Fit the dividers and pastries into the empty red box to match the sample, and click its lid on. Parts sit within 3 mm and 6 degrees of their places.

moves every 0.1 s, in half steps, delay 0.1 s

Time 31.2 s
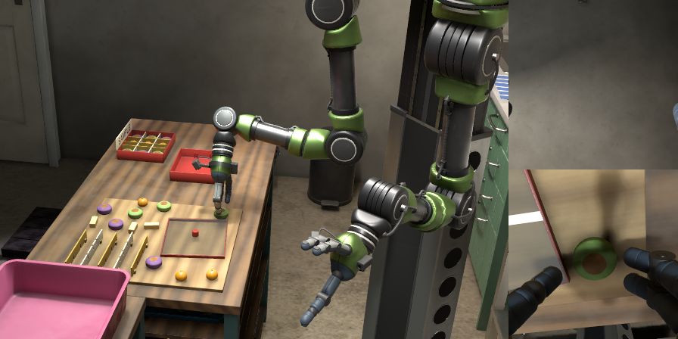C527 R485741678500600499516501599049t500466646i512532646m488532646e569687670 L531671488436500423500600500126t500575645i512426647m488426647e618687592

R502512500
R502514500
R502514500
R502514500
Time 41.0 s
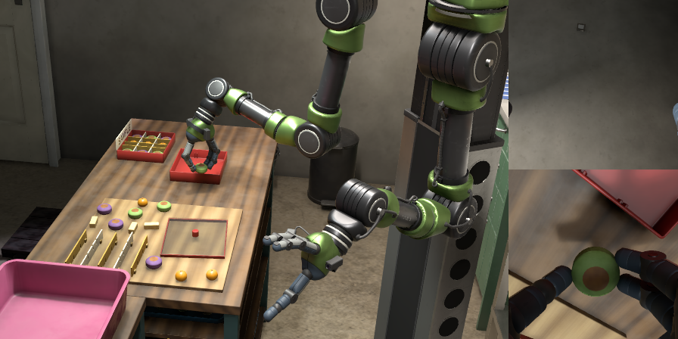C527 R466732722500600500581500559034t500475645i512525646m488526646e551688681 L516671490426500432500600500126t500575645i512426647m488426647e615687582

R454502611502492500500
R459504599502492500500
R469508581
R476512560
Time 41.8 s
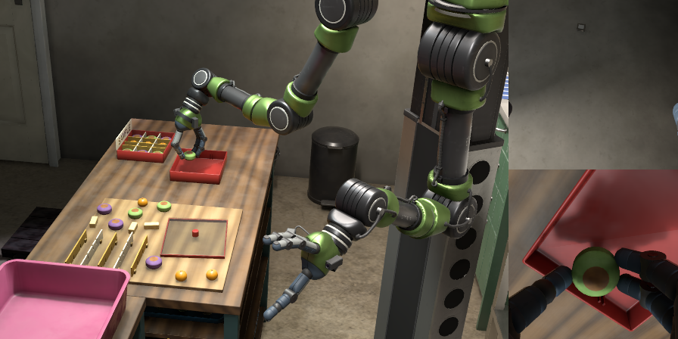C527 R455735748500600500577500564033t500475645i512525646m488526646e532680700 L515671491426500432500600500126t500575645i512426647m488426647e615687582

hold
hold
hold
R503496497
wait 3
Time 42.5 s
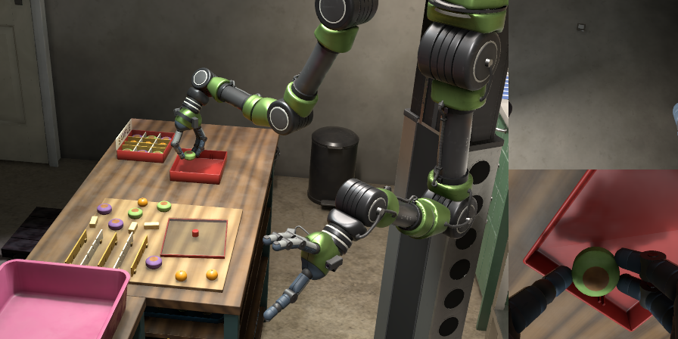C527 R455735747500600500577500564033t500475645i512525646m488526646e532680700 L515671490426500432500600500126t500575645i512426647m488426647e615687582

R500504498
R500510500
R500522500
R500530498
R501540496
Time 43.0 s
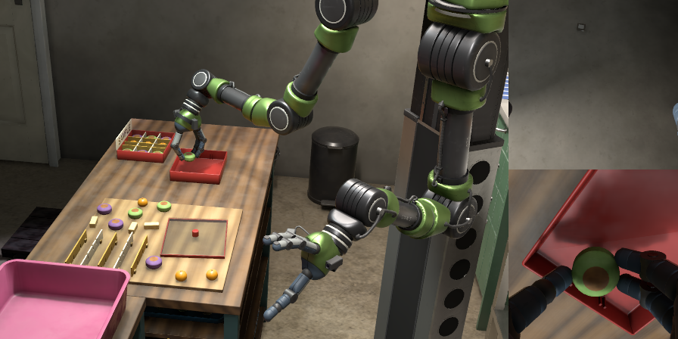C527 R455736747500600500577500564033t500475645i512525646m488526646e532680700 L515671490426500432500600500126t500575645i512426647m488426647e615687582

R500544498
R502542498
R502538498
R504528499
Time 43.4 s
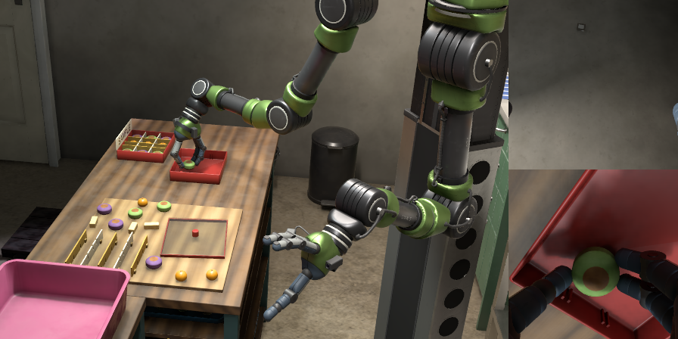C527 R455744747500600500577500564033t500475645i512525646m488526646e532680700 L515671490426500432500600500126t500575645i512426647m488426647e615687582

R502520498
hold
hold
hold
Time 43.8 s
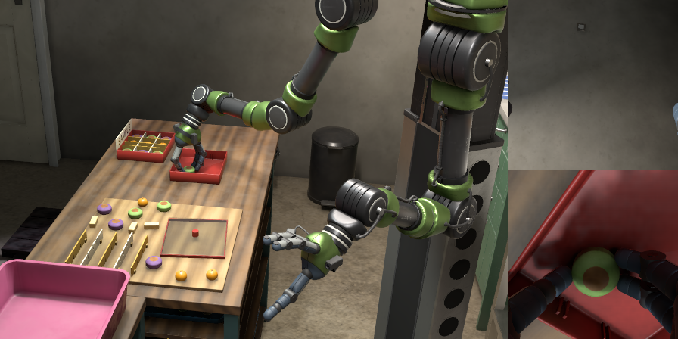C527 R455748747500600500577500564033t500475645i512525646m488526646e531679701 L515671490426500432500600500126t500575645i512426647m488426647e615687582

hold
Rt500501500m500499500
Rt500499500i500499500m500499500
Rt500498500i500502500m500502500
Rt500497500i500503500m500503500
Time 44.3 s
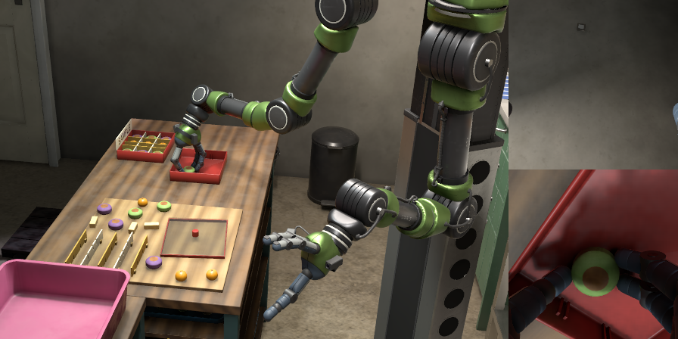C527 R455748747500600500577500564034t500474645i512525646m488526646e531679701 L515671490426500432500600500126t500575645i512426647m488426647e615687582

Rt500497500i500504500m500504500
Rt500497500m500502500
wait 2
R504496501494500507500t500499500
R506492501486500517500
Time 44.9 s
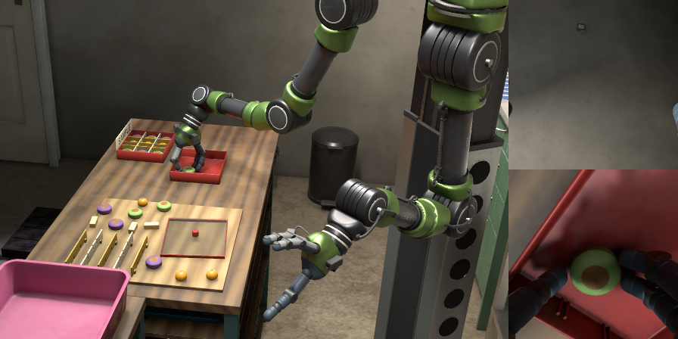C527 R455748747500600500577500564042t500470645i512529646m488529646e531679701 L515671490426500432500600500126t500575645i512426647m488426647e615687582

R507490504478500526500
R507488504474500531500
R504488501472500533500
R498486498472500533500
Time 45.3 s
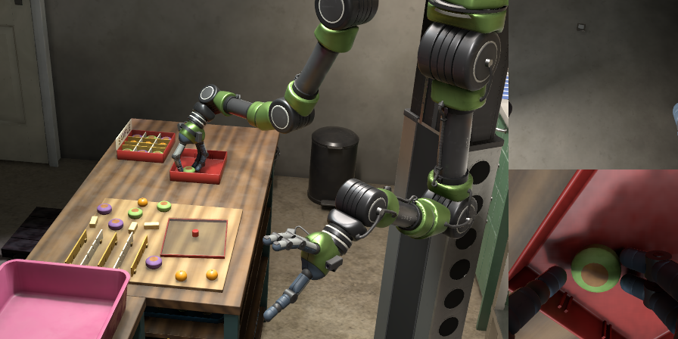C527 R455747747488599490576516563043t500470645i512529646m488529646e534680702 L515671490426499432500600500126t500575645i512426647m488426647e615687582

R494488492472500533500
R489488487474500533500
R483490484477500528500
R480492481
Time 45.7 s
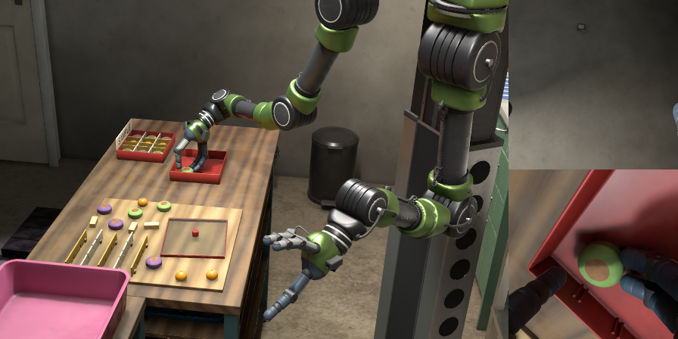C527 R454746746472593476572537559043t500470645i512529646m488529646e535679706 L515671490426500432500600500126t500575645i512426647m488426647e615687582

R480494481
R485498484
R490498490
hold
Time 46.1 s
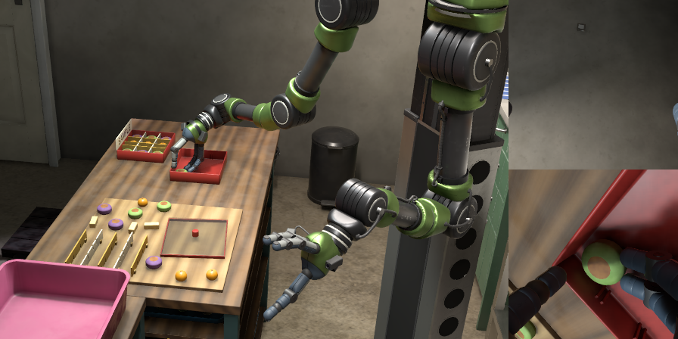C527 R450745743463588469568548556043t500470645i512529646m488529646e534678706 L515671491426500432500600500126t500575645i512426647m488426647e615687582

hold
hold
R504476501
R503454497
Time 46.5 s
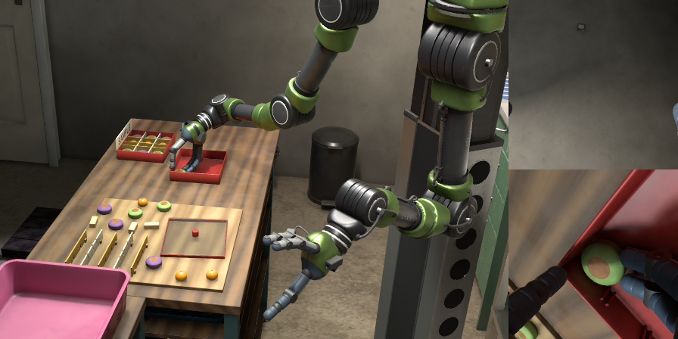C527 R449745742463588469568548556043t500470645i512529646m488529646e534678706 L515671490426500432500600500126t500575645i512426647m488426647e615687582

R482442471503502497500
R459446439506504491500
R436460411509506488500
R423474396514508485500
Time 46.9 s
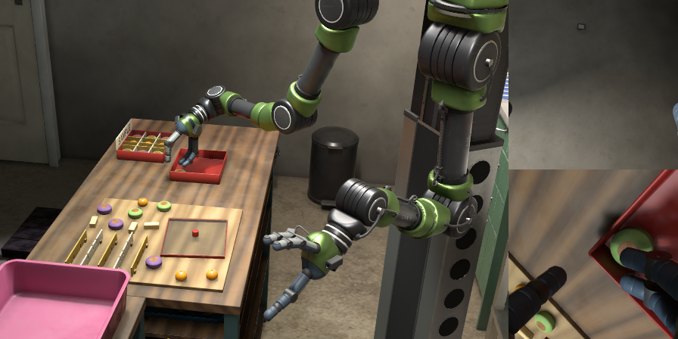C527 R445736737466589471570545556043t500470645i512529646m488529646e535680702 L516671491427499432500600500126t500575645i512426647m488426647e615687582

R419488389514510483500
R417492389517510481500
R417494389517512479500
R417494389517512479500
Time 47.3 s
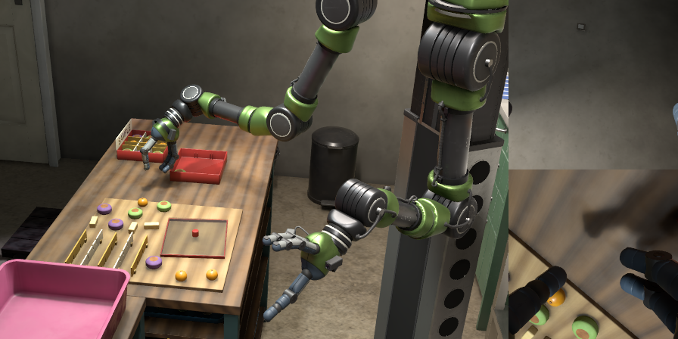C527 R430734719475595481577531555043t500470645i512529646m488529646e532681694 L515671490427500432500600500126t500575645i512426647m488426647e615687582

R417496389517512479500
R417498387515510479500
R417500389515510479500
R419502389513510480500
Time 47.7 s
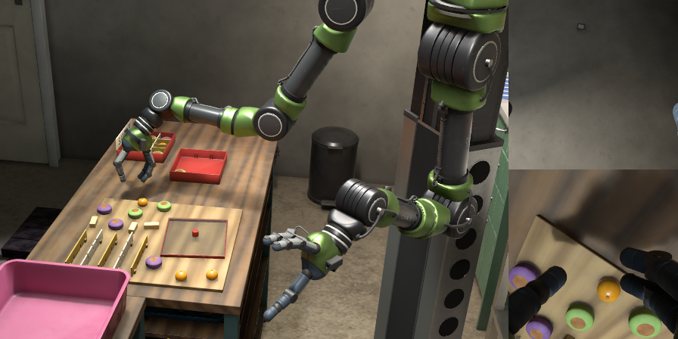C527 R416735700487599492584515552043t500470645i512529646m488529646e522679688 L515671490427500432500600500126t500575645i512426647m488426647e615687582

R425510399512508484500
R435518409509508486500
R452528433507506489500
R469532456
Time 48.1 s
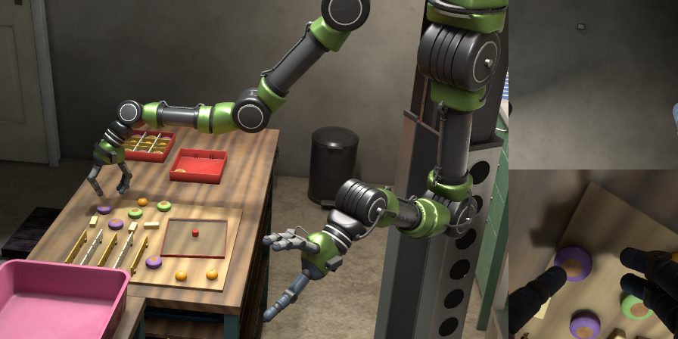C527 R403737684498600498588503548043t500470645i512529646m488529646e506670682 L515671490427500432500600500126t500575645i512426647m488426647e615687582

R487526476502502498500
R498512491502500500500
hold
R502498500
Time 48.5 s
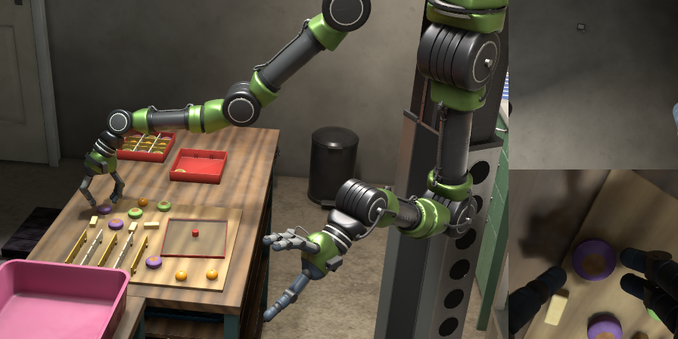C527 R400741680500600500588500547043t500470645i512529646m488529646e499665679 L515671490426500432500600500126t500575645i512426647m488426647e616687582

hold
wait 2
R502500498t500497500i500503500m500503500
R502504498
R502510498
